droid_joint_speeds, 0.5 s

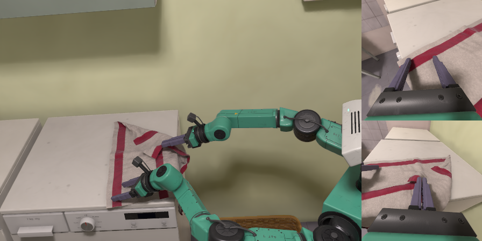R joints 104 4 -121 37 -59 16 1, 749 60 909, 83 41 -37, 45 -90 0, 2. L joints 98 42 -107 74 43 -50 -106, 741 306 865, 81 25 -53, 29 -96 0, 60. Torso joints 540. Camera -108 875 1799, 57 -60 -56, -76 -64 -8

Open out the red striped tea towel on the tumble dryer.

[0.22, 0.16, -0.02, -0.03, 0.01, 0.30, 0.07, 1.00, -0.09, -0.07, -0.01, -0.30, -0.04, 0.33, -0.11, 0.26, 0.000]
